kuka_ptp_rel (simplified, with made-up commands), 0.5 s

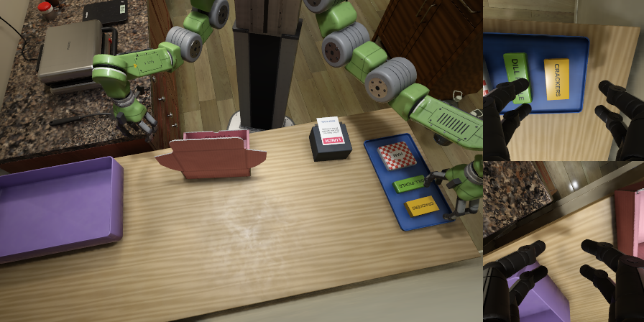R joints 16 -19 92 49 120 151 13, 496 -309 143, 14 0 -99, 0 100 0, 43, tips 19 -29 147, 18 30 147, -18 30 147, -18 -30 146. L joints 48 44 35 26 137 124 -66, 496 655 115, 7 7 -100, 90 42 9, 86, tips 18 51 146, 18 -51 146, -18 -51 147, -18 51 146. Torso joints 713. Base. Camera 866 167 897, -41 -14 -90, -24 97 -4

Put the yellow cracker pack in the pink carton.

R: PTP_REL {A1 0.09, A2 -0.09, A3 -0.01, A4 0.10, A5 0.07, A6 -0.03, A7 -0.04}
R: GRIP(43.4)
L: PTP_REL {A1 -0.31, A2 -3.24, A3 -7.39, A4 3.66, A5 5.41, A6 -10.13, A7 8.25}
L: GRIP(70.9)
L: SET_thumb({thumb_x 0.0, thumb_y -3.1, thumb_z 0.0})
L: SET_index({index_x 0.0, index_y 7.4, index_z 0.0})
L: SET_middle({middle_x 0.0, middle_y 7.6, middle_z 0.0})
L: SET_ring({ring_x 0.0, ring_y -7.7, ring_z 0.0})
